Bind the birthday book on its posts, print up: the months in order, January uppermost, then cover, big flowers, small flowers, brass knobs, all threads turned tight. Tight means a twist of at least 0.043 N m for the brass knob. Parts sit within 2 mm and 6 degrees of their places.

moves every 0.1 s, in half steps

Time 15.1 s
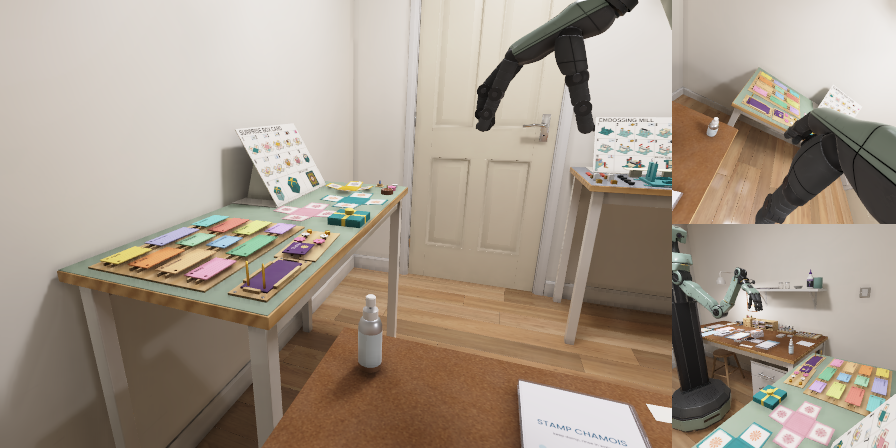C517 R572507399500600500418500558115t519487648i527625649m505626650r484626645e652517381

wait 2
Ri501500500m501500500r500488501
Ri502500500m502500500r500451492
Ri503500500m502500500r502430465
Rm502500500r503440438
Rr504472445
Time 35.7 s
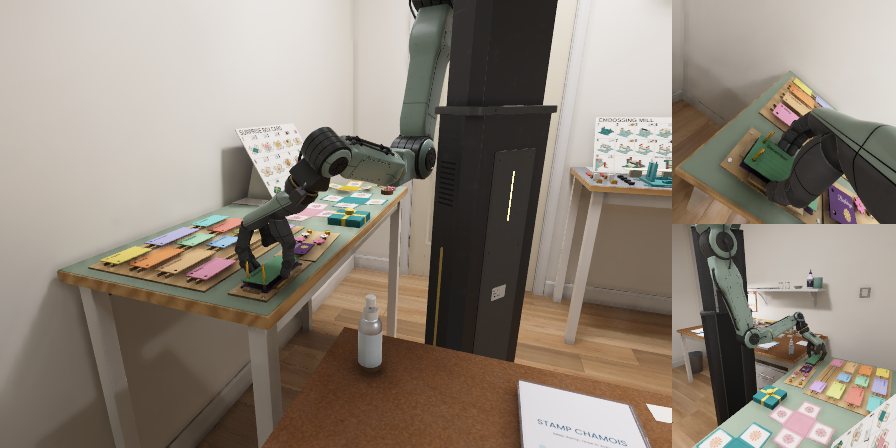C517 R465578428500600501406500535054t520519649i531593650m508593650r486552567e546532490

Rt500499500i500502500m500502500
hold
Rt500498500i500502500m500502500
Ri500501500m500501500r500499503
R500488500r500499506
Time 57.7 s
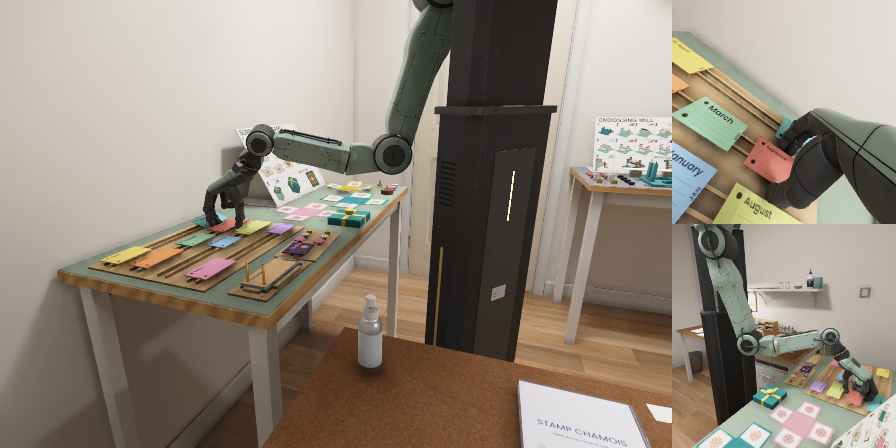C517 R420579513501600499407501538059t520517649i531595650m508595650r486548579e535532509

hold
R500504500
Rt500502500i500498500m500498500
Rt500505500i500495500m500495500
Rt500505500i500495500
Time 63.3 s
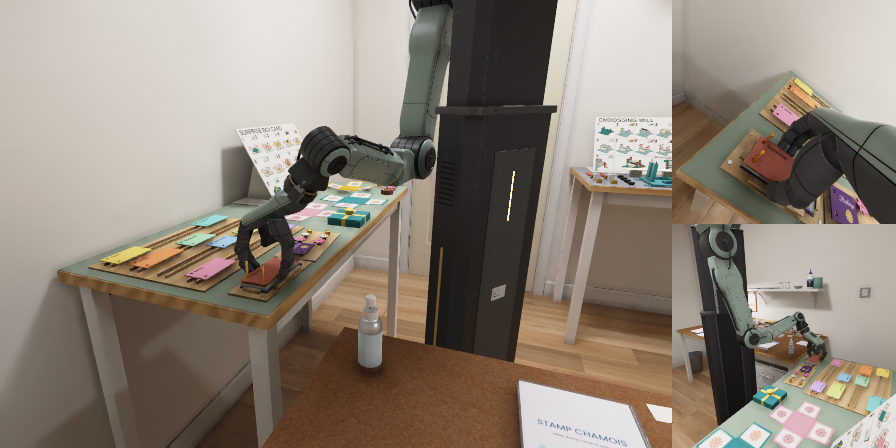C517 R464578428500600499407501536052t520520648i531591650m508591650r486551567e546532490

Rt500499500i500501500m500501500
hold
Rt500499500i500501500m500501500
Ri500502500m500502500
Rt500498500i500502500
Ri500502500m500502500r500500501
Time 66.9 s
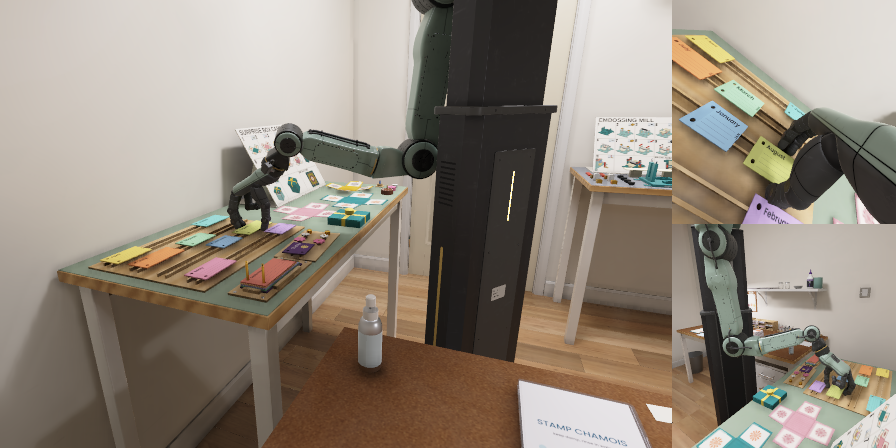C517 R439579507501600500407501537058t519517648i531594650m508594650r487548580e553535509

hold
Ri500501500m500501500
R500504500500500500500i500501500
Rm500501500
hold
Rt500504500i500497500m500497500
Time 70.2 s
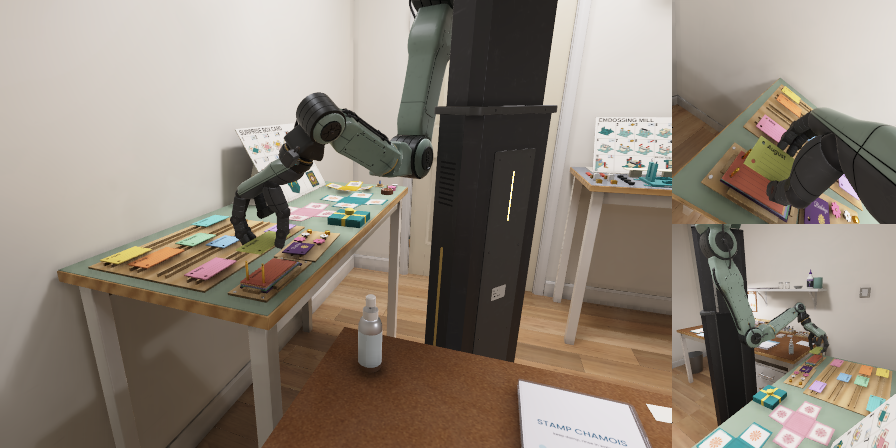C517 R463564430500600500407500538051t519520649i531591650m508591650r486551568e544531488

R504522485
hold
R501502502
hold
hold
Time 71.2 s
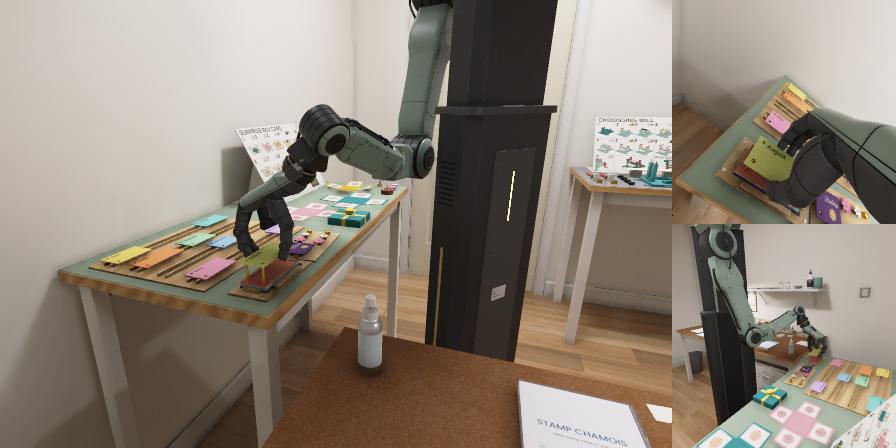C517 R464568428501600500407501537051t519520649i531591650m508591650r486551568e544531488

R500514500
hold
R500502500
hold
hold
R500512500
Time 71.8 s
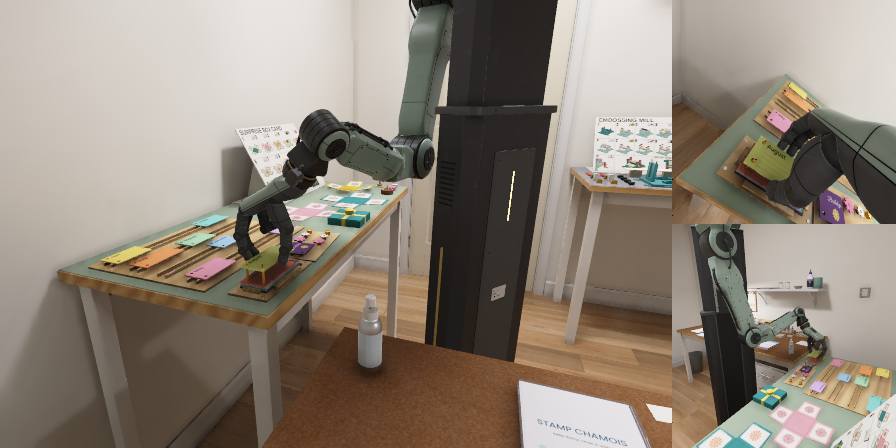C517 R464570428501600500407501537051t520520649i531591650m508591650r486551568e544531488

R500526500
R500532500
R500528500
R500518500
hold
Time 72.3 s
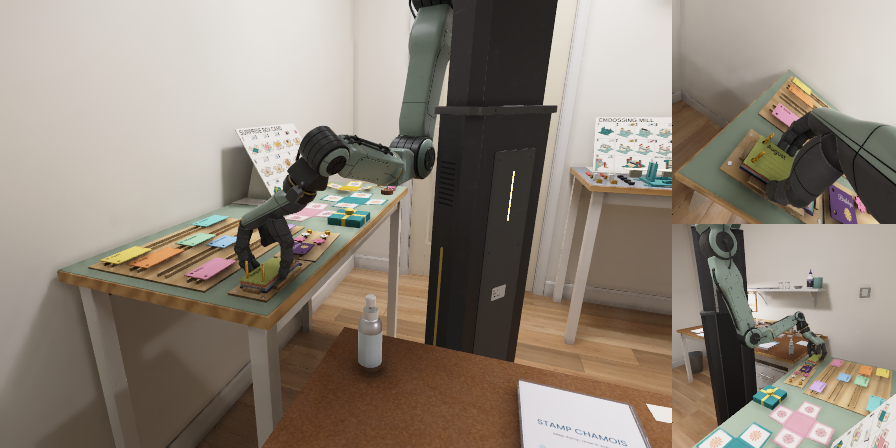C517 R464577428501600500407501537051t520520649i531591650m508591650r486551568e545532489

hold
Rt500508499i499496499m500496499
Rt500503500i500499500m500499500
Rt500499500i500501500m500501500
hold
Rt500499500i500501500m500501500
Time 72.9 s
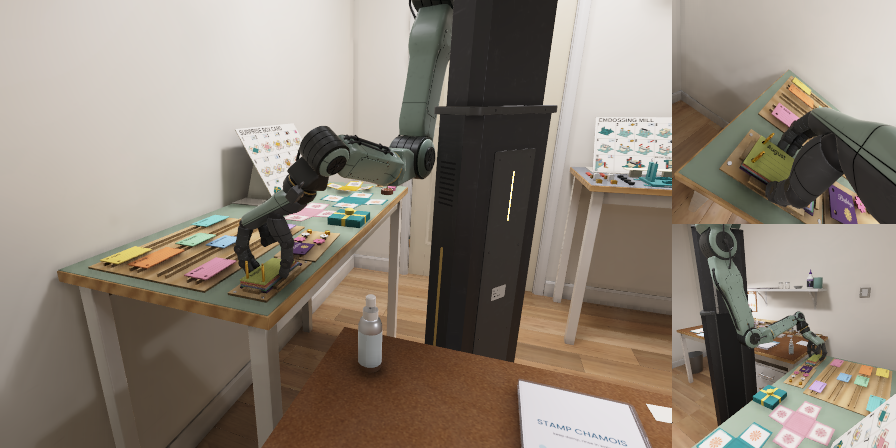C517 R464577428500600500407501537054t520518649i531592650m508592650r486551568e545532489

Rt500499500i500501500m500501500
Rt500497500i500503500m500503500
hold
Rt500499500r500499503
Rr500498507
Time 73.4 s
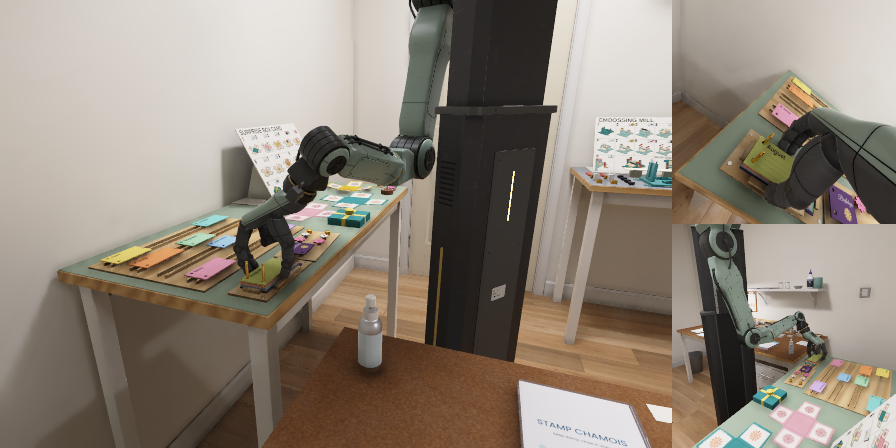C517 R464577428501600500407501537060t520516649i531595650m508595650r486551569e545532489

R500496500t500501500r500497508
R501480502r500498508
R498460501
R492442503r500500503
R483436507
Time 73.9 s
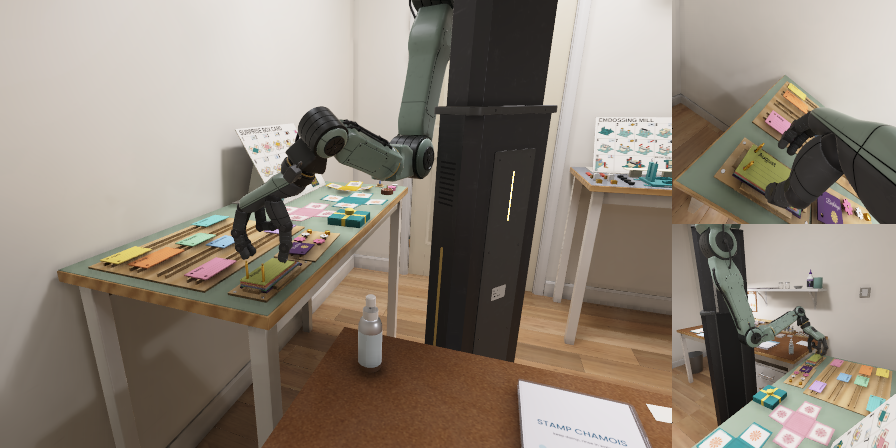C517 R463567429500600499407500537059t520517649i531595650m508595650r487548579e544531488

R452456518r500500501
R419480531
R401494536
R398502538
R398504538
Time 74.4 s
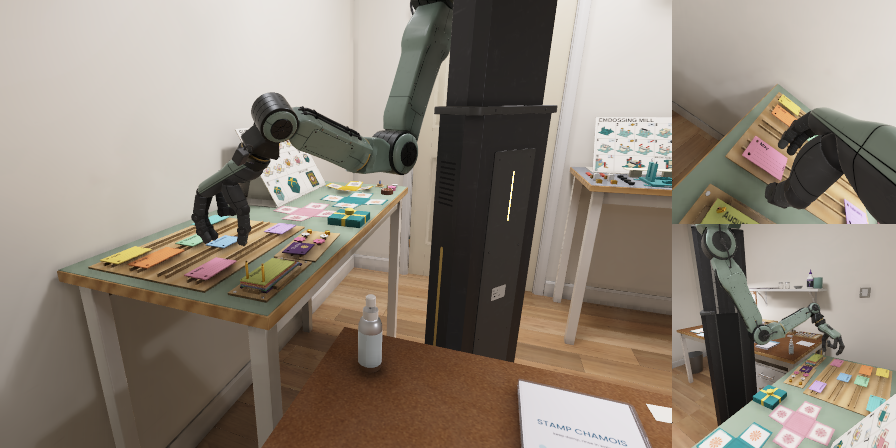C517 R439563437501600500407501537059t520517649i531595650m508595650r487548579e533528485

R398504538
R396504539
R396506539
R396506539
R399508537
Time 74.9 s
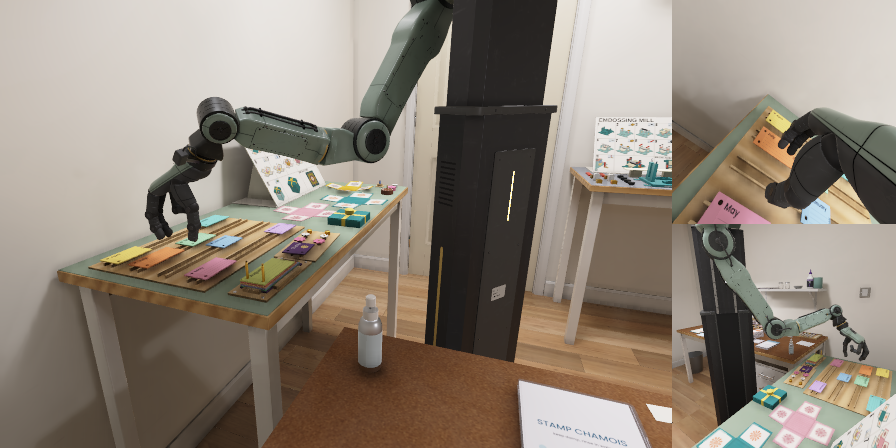C517 R410565448502600500407502537059t520517649i531595650m508595650r487548580e515520483

R409518533
R424530530
R454538517
R482538505
R497526499
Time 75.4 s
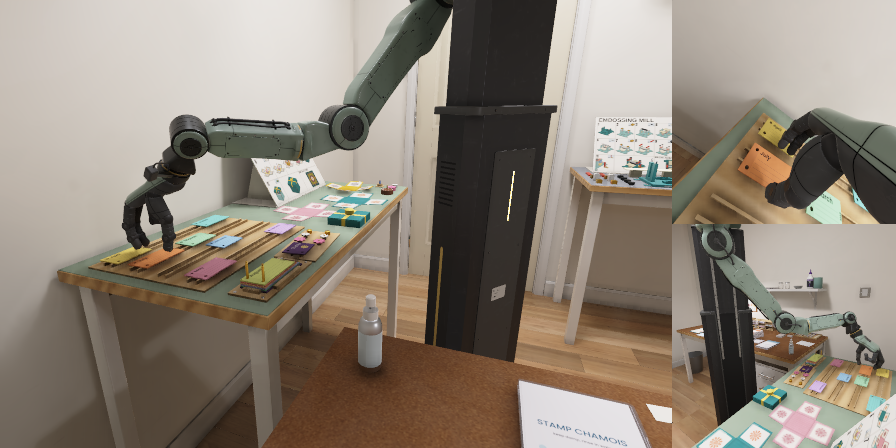C517 R396573453501600500407501537059t520517649i531595650m508595650r487548580e503513483

hold
hold
R503514501
R501528502
R501530502
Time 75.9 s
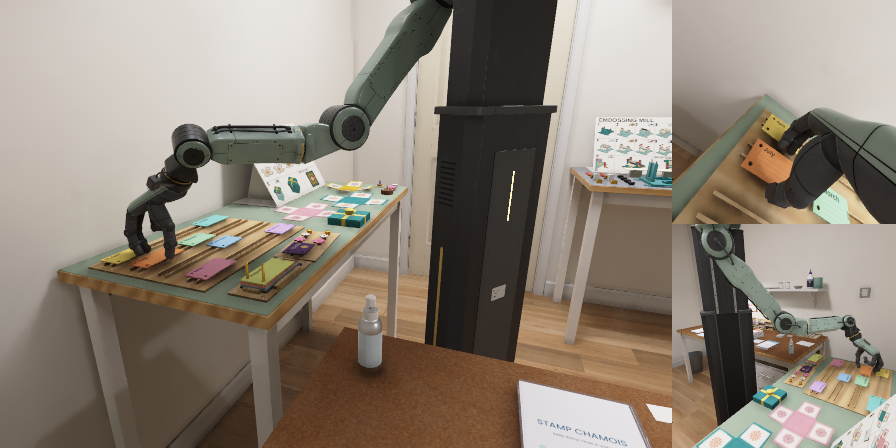C517 R397577453501600500407501537059t520517649i531595650m508595650r487548580e504513483

R500522500
R502514499
hold
hold
Rt500504500i500496500m500496500
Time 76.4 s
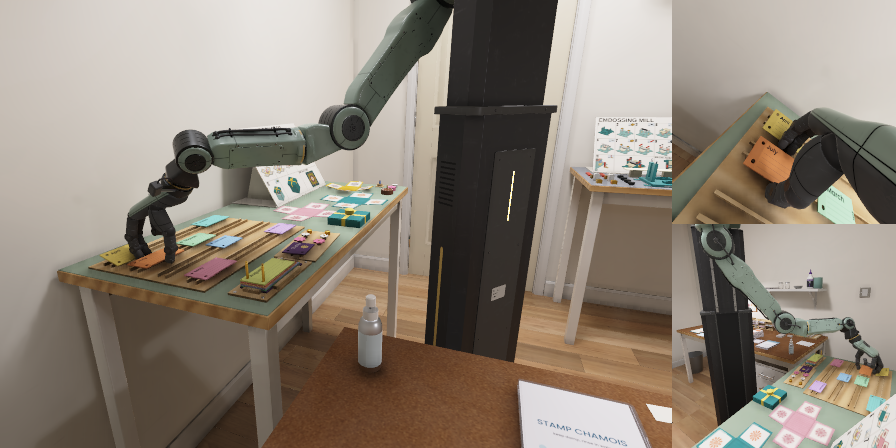C517 R396580453500600500407500537059t520517649i531595650m508595650r487548580e503513483

Rt500505500i500495500m500495500
Ri500495500
Rt499500500i500495500m500499500
Rt500501500i500499500
Rt500505499i500498499m500498499r500500499
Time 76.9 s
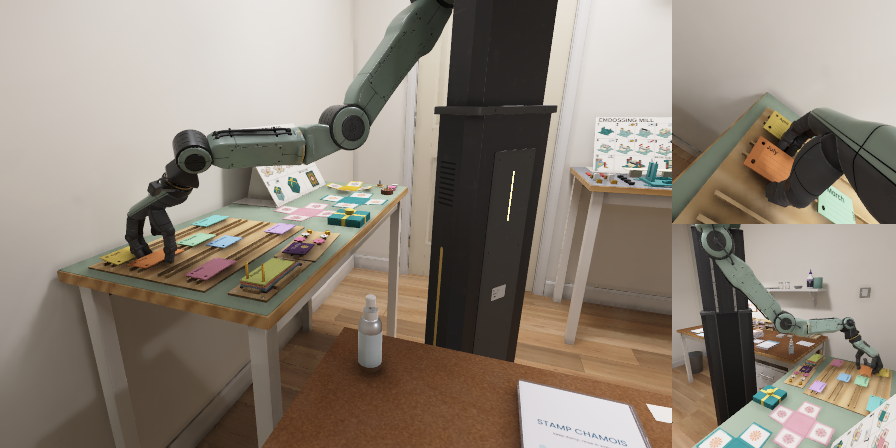C517 R396579453500600500407500537054t520518649i531591650m508592650r487548580e503513483

R503504501t501509499i499497499m500496499r500500497
Rt501511498i499495499m500495499r500500496
R501494502
R501476502t500511499i500495500r500500497
R508454497t500510499m500495499r500500497
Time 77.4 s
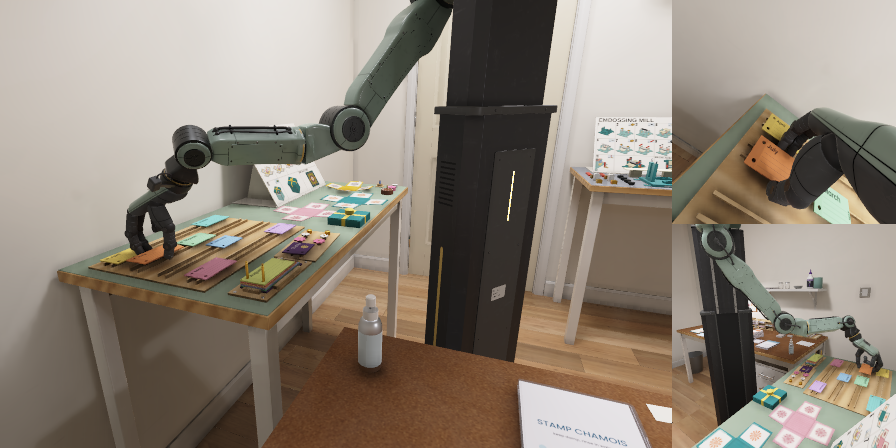C517 R397576453500600500407500537051t520520648i531591650m508591650r487548575e504513483

R522440493r500500497
R542446483r500501497
R567464474r500501497
R587482467
R594492465r500501497
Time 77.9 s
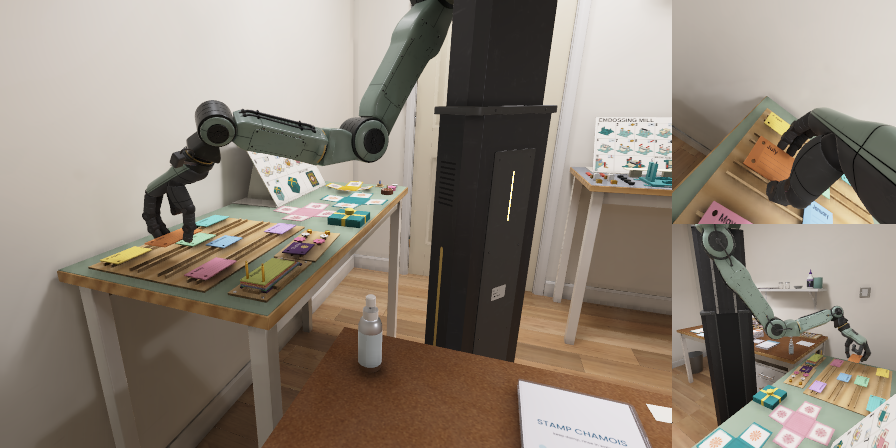C517 R413565447500600500407500537051t520520648i531591650m509591650r487549570e515520483

R596496463
R598496462
R596496463t501510499r500502499
R596496463
R596496463
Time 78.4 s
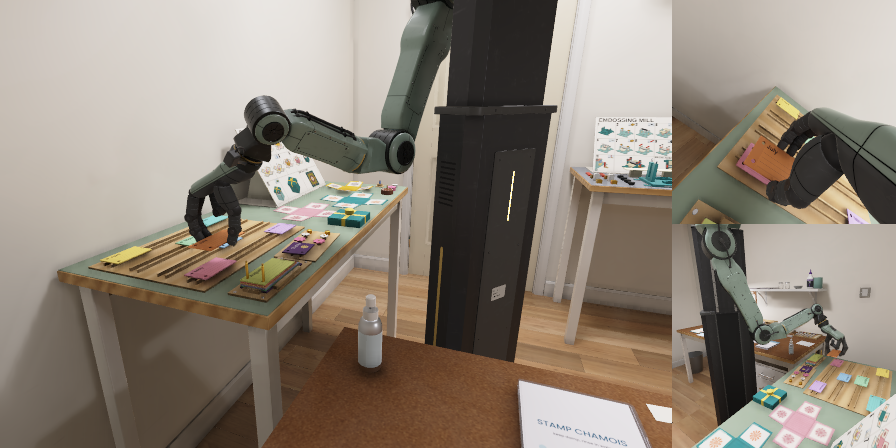C517 R437564438500600500407500537051t520520648i531591650m509591650r486551568e531527485

R596496463
R593496463
R590496465
R571506473
R540522485
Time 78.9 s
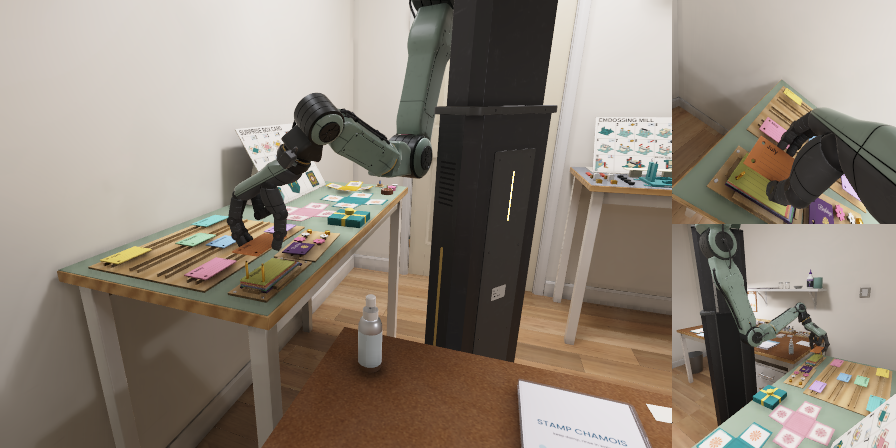C517 R461563429499600500407500537051t520520648i531591650m509591650r486552568e543531487

R517524493
hold
R502502499
R502500499499500498500
hold
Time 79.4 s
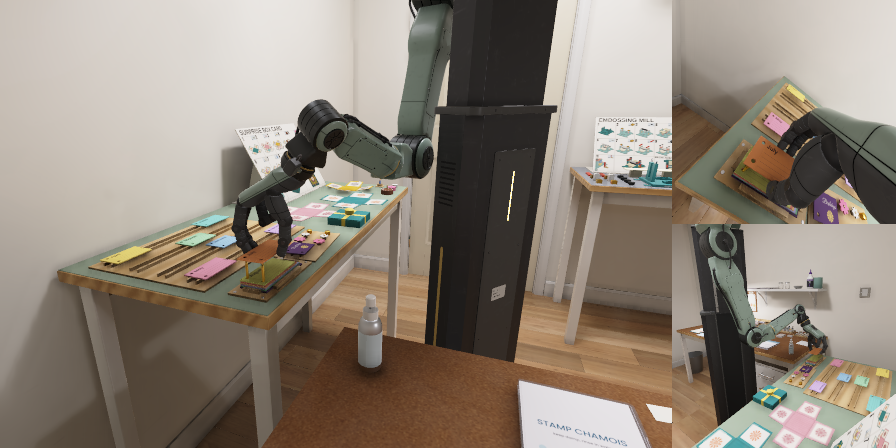C517 R464566428501600499407501537051t520520648i531591650m509591650r486552568e544531487

hold
R501502502
R504504499499500503500
R504508499
R502512499
R500514500
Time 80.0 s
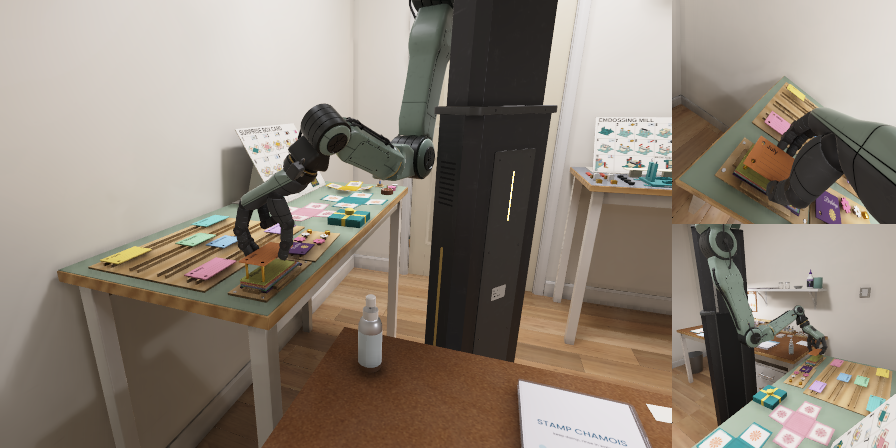C517 R464568428500600499407500537051t520520648i531591650m509591650r486552568e545531488

R500514500
R500510500
R500502500
hold
hold
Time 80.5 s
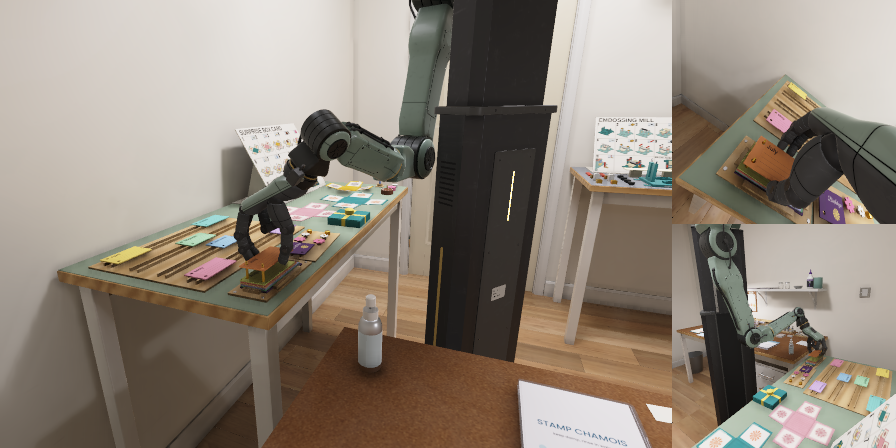C517 R464570428500600499407500537051t520520648i531591650m509591650r486552568e545531489

R500512500
R500524500
R500528500
R500526500
R501516502
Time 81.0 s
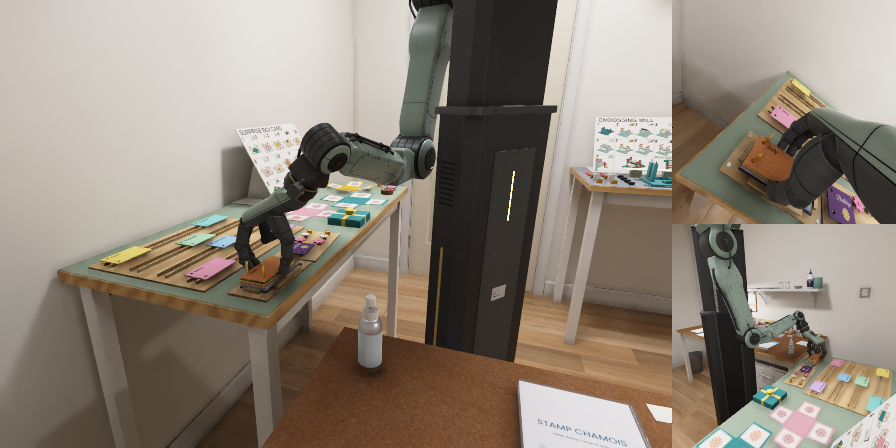C517 R464576428500600499407500537051t520520648i531591650m509591650r486552568e545532489

hold
R500500500
hold
Rt501507499i500496499m499496499
Rt500502500i500499500m500499500
Rt500499500i500501500m500501500
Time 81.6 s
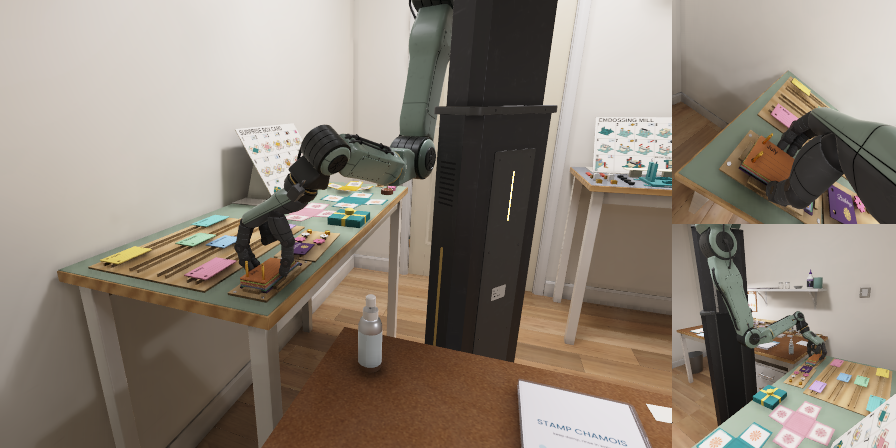C517 R464577428500600499407500537053t520519649i531591650m508591650r486552568e546532489

hold
Rt500499500i500501500m500501500
Ri500501500m500501500
Rt500498500i500502500m500502500
Ri500502500m500502500
R500496500t500499500i500502500r500499502
R500480500r500498506
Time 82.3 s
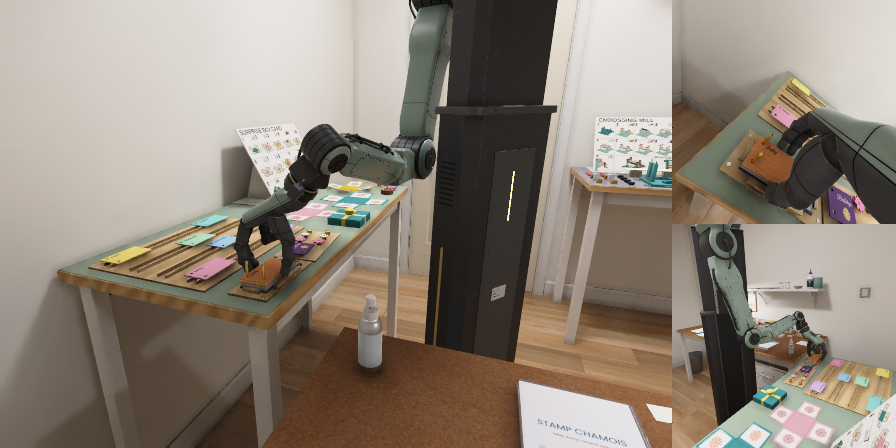C517 R464576428500600499407500537058t520517649i531594650m508595650r487551569e546532489

R499462503r500499506
R497448507r500499507
R491440516r500499506
R473454542r500498505
R457478568r500499503
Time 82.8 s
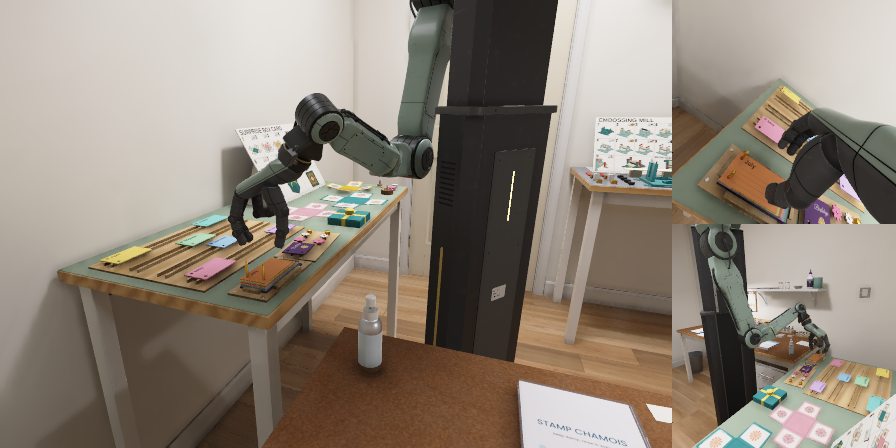C517 R460563435500600499407500537059t520517649i531595650m508595650r487549579e544531490

R448494584
R447500589
R447502589
R446504588
R447504589
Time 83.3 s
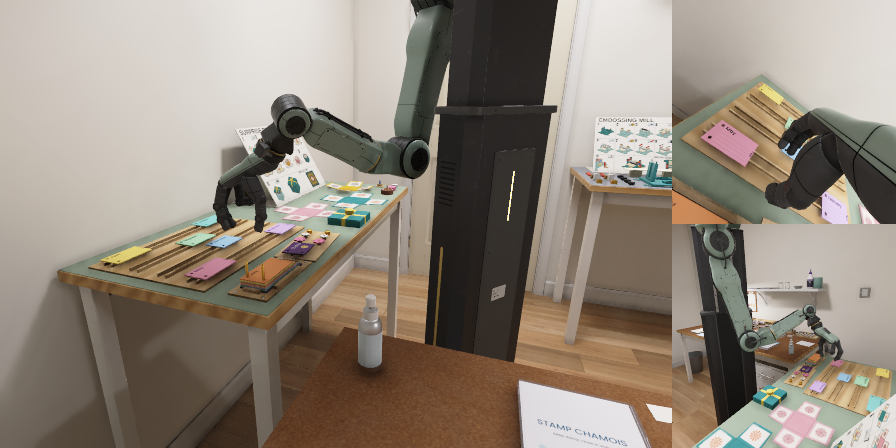C517 R446563457500600499407501537059t520517649i531595650m508595650r487548579e543533497

R447502589
R447502589
R447504589
R447504589
R444502589
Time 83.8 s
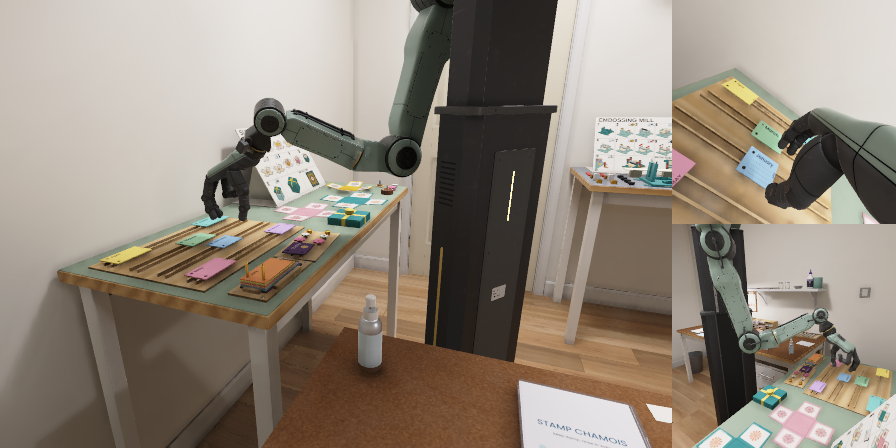C517 R432564482501600499407501537059t520517649i531595650m508595650r487548580e539532502

R444502589503500501500
R447502589
R446502588
R446502588
R447504589
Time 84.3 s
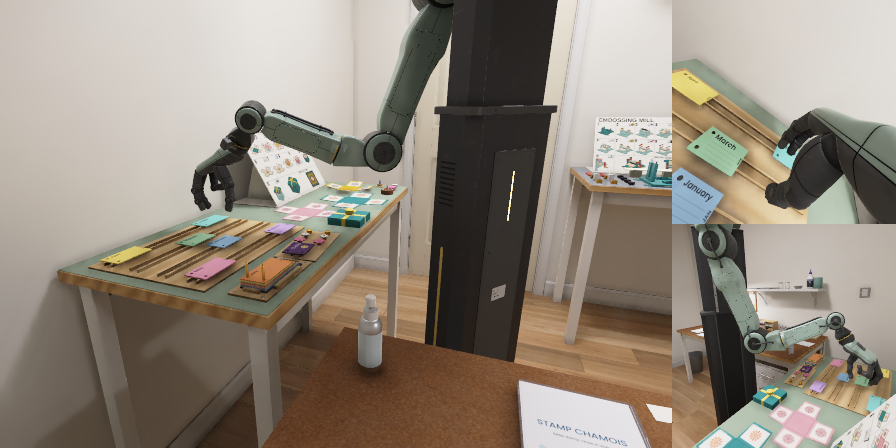C517 R416565507501600499407501537059t520517649i531595650m508595650r487548580e528530507

R448506587
R451516577
R459530564
R477538537
R492536513
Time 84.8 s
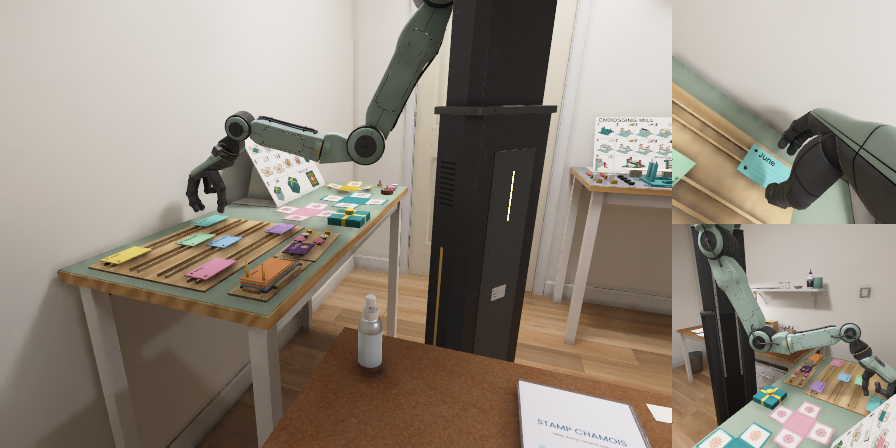C517 R404572526501600499407501537059t520517649i531595650m508595650r487548580e519526513

R498520501
hold
hold
R501516497499502498500
R502530496
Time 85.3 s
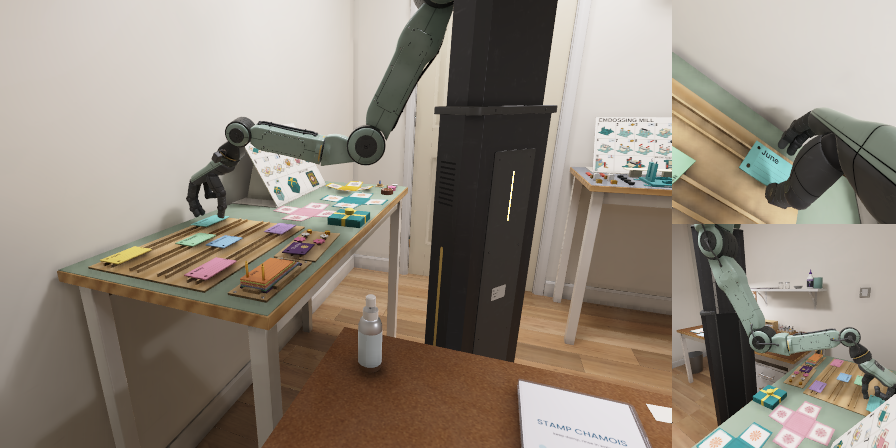C517 R405576526501600499407502538059t520517649i531595650m508595650r487548580e519526513

R502532499
R502524499
R502512499
R502506499m500501500
hold
hold
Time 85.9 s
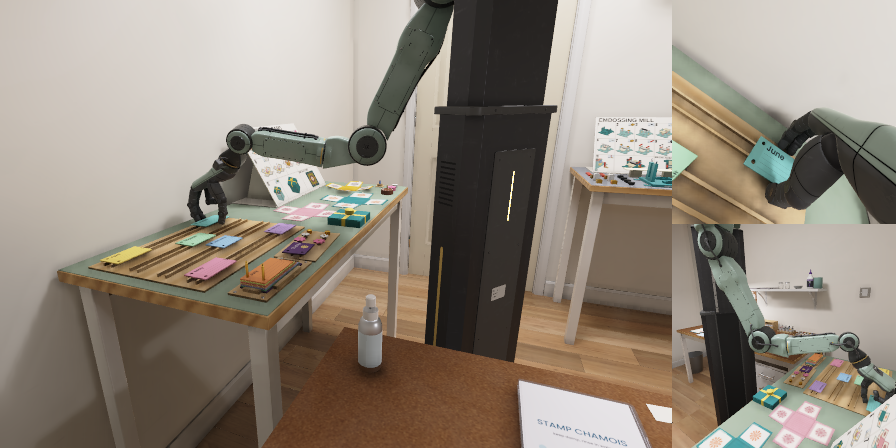C517 R405580525500600499408501538058t520517649i531594650m508595649r487548580e520526513

Rt500504500i500497500m500497500
Rt500505500i500495500m500496500
Rt500505500m500496500
R502506499501500497500t500499500i500495500m500501500
Rt500501500i500499500m499500500
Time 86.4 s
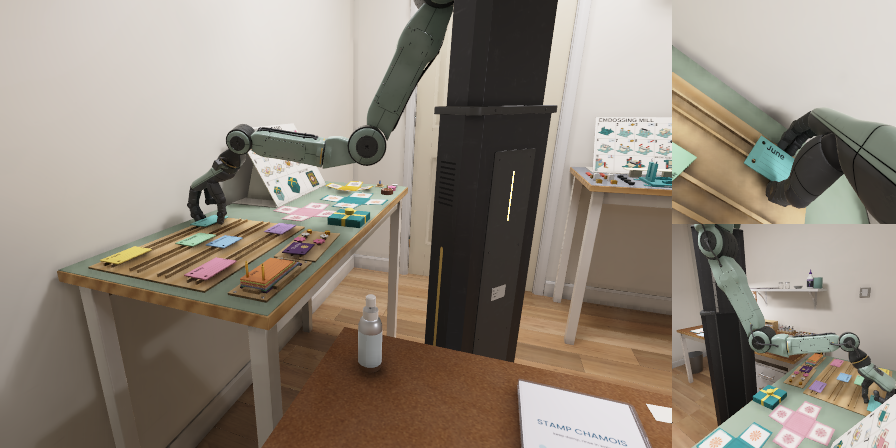C517 R404580526500600500408500538054t520519649i531592650m508592650r487548580e520526513

Rt500505500i500498500m500498500r500500499
Rt500510499i499496499m500496499r500500496
Rt500511498i499495499m500495499
R503494501r500500496
R503474501t501510499i500494500m500494499r500500497
R504452492r500500497
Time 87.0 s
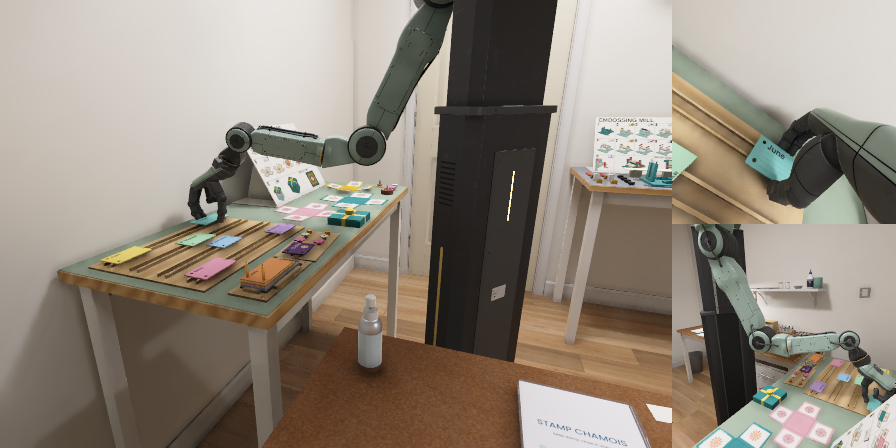C517 R405577526501600500408501538051t520521648i531592650m508592649r487549574e519526513

R513438477r500501497
R527446455
R542468430m500495499r500501497
R552486413
R555494407r500501497
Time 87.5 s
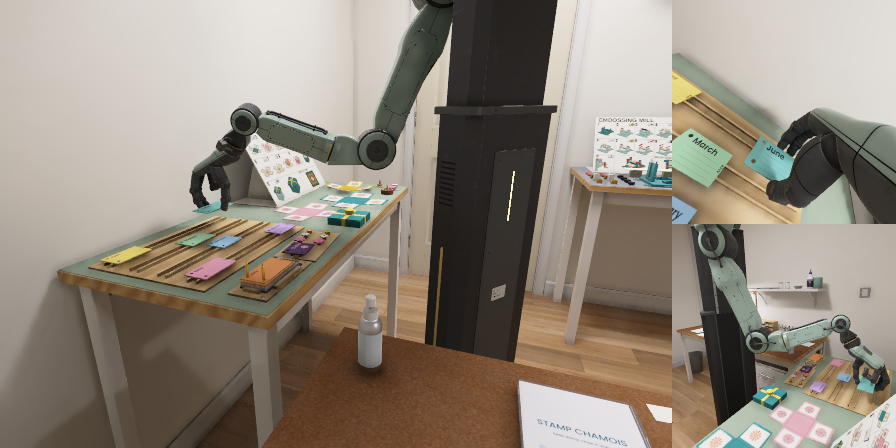C517 R413566511501600500408501538051t520521649i531591650m508591649r487550570e526529508

R557498406
R557498406
R557498406r500501499
R557498406
R556496404
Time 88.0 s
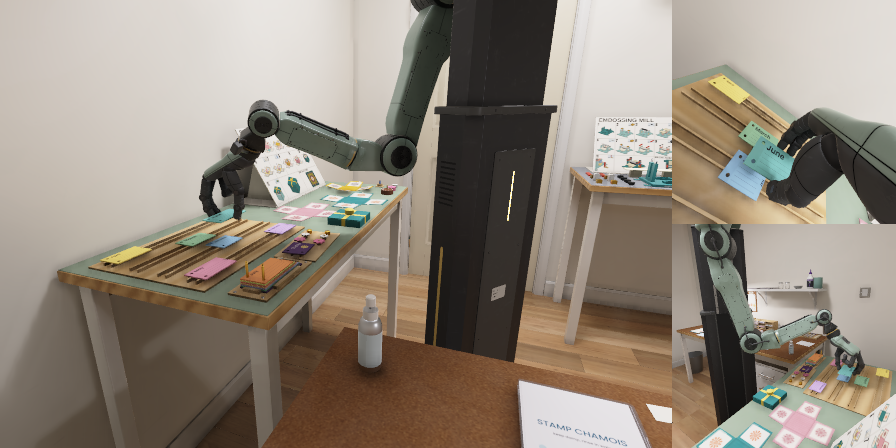C517 R429565485501600500408501538051t520521649i531591650m508591649r486551568e537532502

R557498406
R557498406
R557496406
R556496404
R556498404
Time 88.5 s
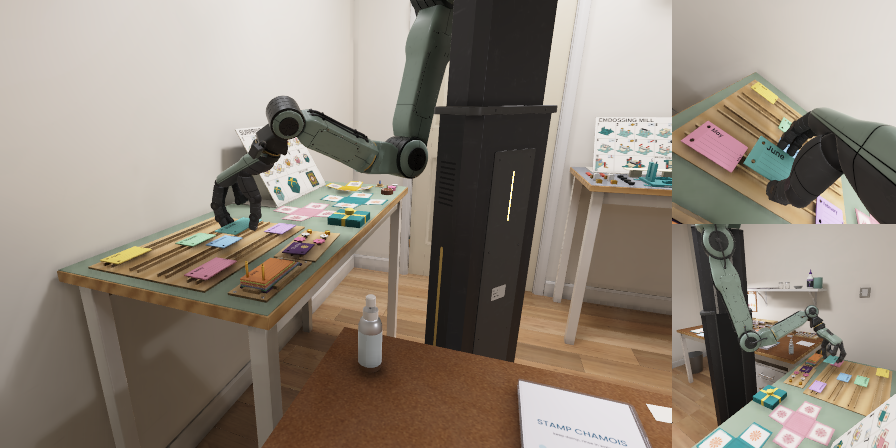C517 R445564459501600500408501538051t520521649i531591650m508591649r486551568e542532497

R557498406499498498500
R557498406
R553496408
R551496412
R542506430
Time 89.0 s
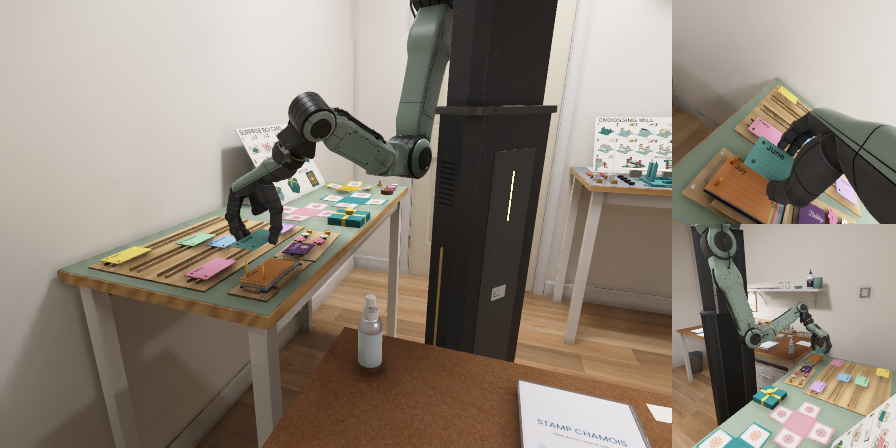C517 R460563434501600500407501538051t520521649i531591650m508591649r486551568e543531489

R525520459
R510522483
R504512495
hold
R500500500
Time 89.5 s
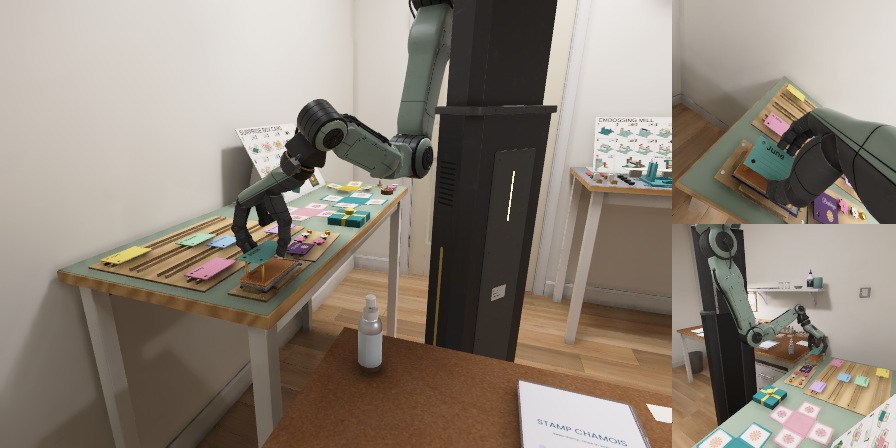C517 R464566428501600500407501538051t520521649i531591650m508591649r486551568e543531487

hold
R500500500
R503504501498502501500
R506508501
R504510502
R500512500
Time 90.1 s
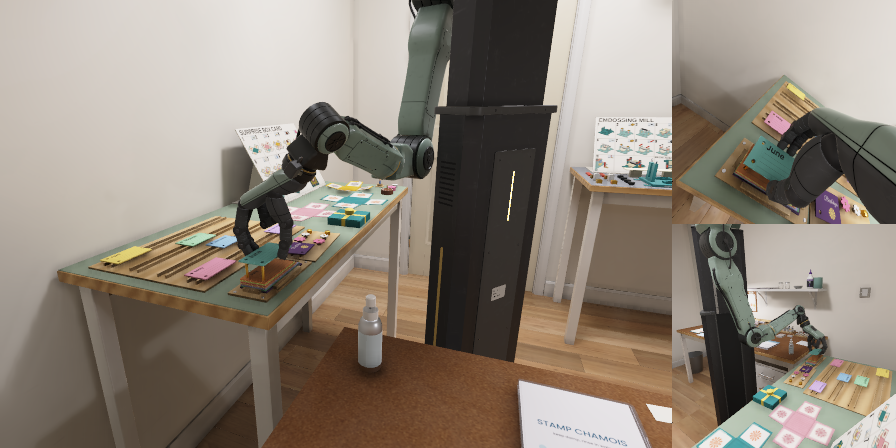C517 R464568428501600499408501538051t520521649i531591650m508591649r486551568e544531488

R500514500
R500512500
hold
hold
hold
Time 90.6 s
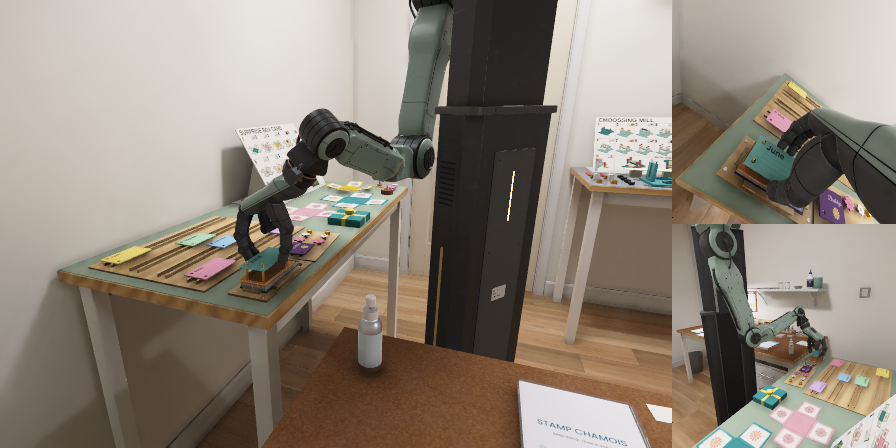C517 R464570428501600499408501538051t520521649i531591650m508591649r486551568e544531488

R500510500
R500520500
R500524500
R500524500
hold
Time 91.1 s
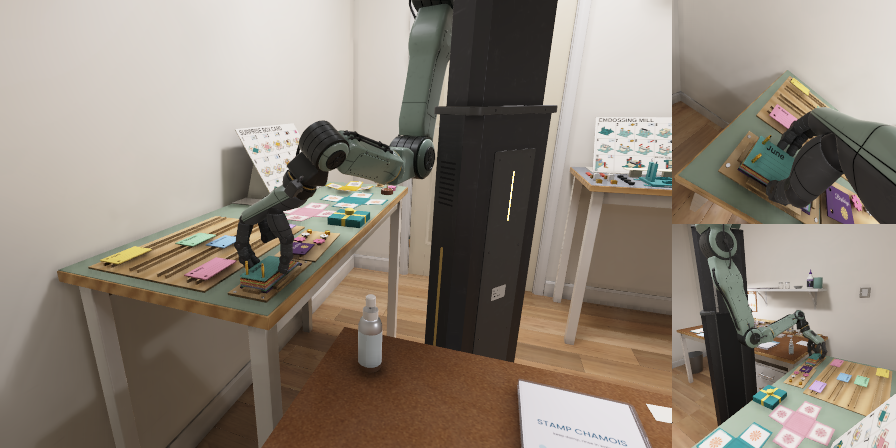C517 R464576428501600499408501538051t520521649i531591650m508591649r486551568e545531489

R500504500
R500500500
Rt502511498m499496499
Rt502508499i500496499
Rt500503500i500499500m500499500
Rt499500500i500501500m501500500
Rt499499500m501501500
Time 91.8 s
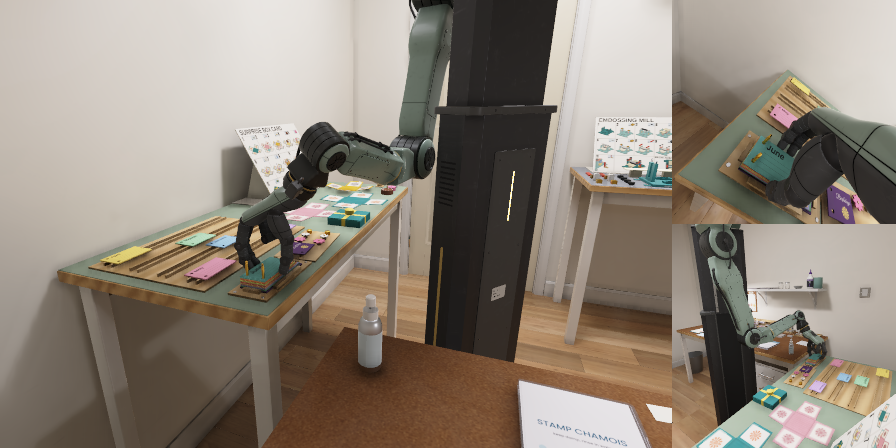C517 R464576428501600499408501538053t520520649i531592650m508592650r486551568e545532489

Ri500501500m500501500
Rt500499500i500501500m500501500
Rt500498500i500503500m500503500
hold
Rm500501500r500499502
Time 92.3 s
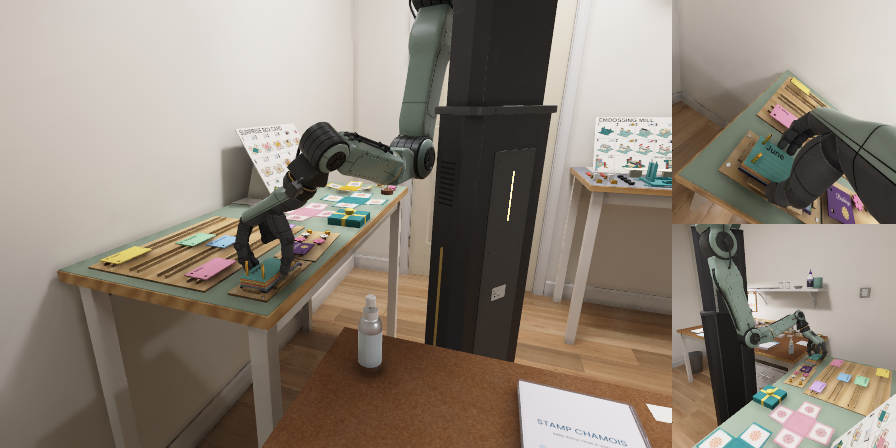C517 R464576428501600499408501538058t520517649i531595650m509595650r486551568e545532489

Rr500499506
R500496500r500497508
R500480500r500498508
R498462501r500499506
R491448504
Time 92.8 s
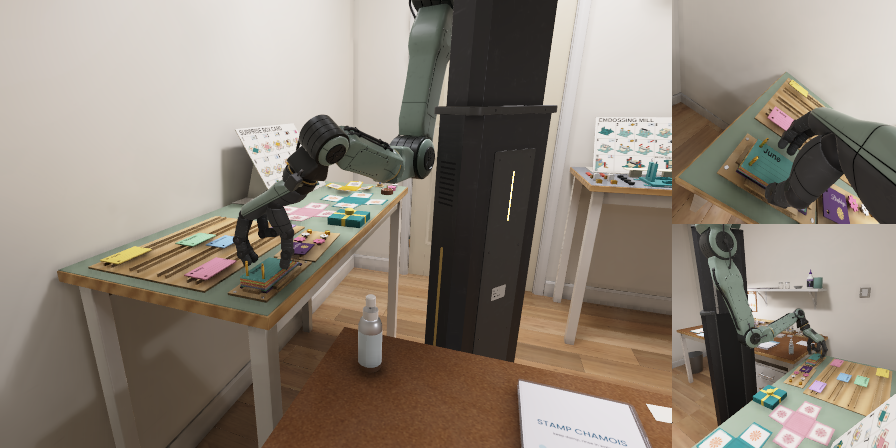C517 R464571428501600499408501538059t520517649i531595650m509595650r487548577e545531488

R478444507r500500502
R449464518
R420488528
R406502533
R406512533501498502500
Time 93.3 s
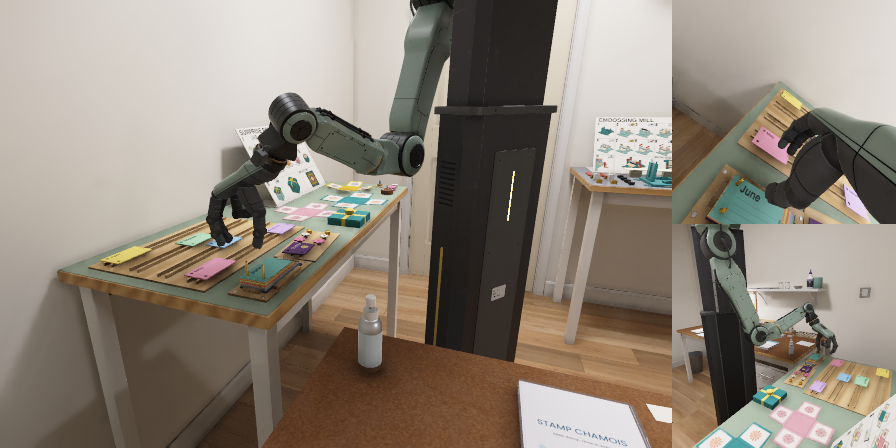C517 R451564433501600499408502538059t520517649i531595650m509595650r487548579e536529485

R418524529501498502500
R434536523
R460540513501500502500
R485538506
R498524501
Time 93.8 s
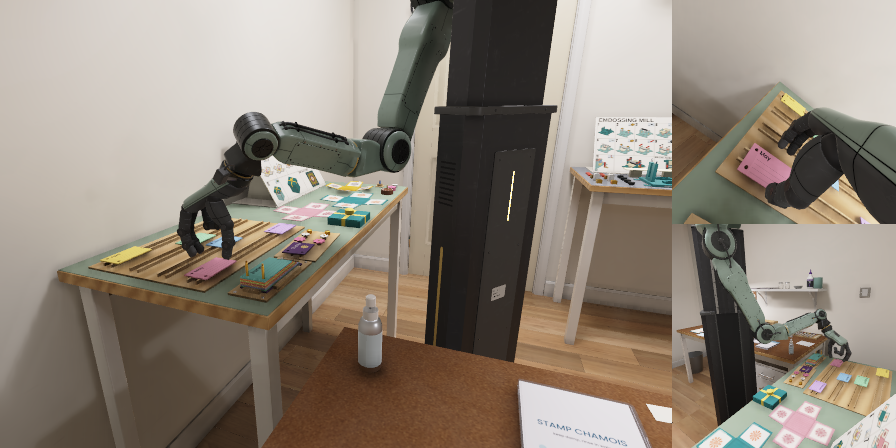C517 R433573439501600500407501537059t520517649i531595650m509595650r487548579e529526485

hold
hold
hold
R500516500
R500530500
